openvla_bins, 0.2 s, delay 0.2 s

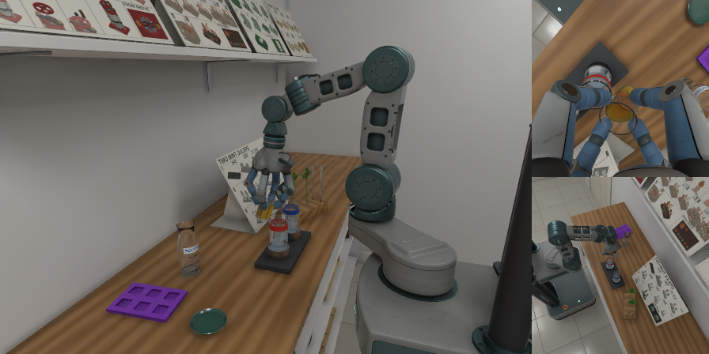R 5 70 962, -10 96 27, -94 -19 30, 40, tips 0 -29 156, 29 0 156, 0 30 156, -30 0 157. Base. Camera 564, -2 -95 -31

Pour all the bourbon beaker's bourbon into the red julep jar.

128 131 130 124 126 135 40 128 128 128 128 129 128 129 128 128 128 129 128 128 128 128
